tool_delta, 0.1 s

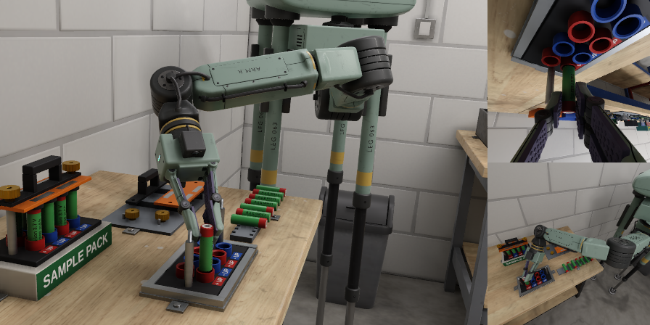R -40 279 699, 29 66 -70, 93 -1 38, 17. Base. Camera 1165, 1 25 97, 100 -6 0

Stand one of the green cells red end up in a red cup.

R503500503500500500493 B500500500
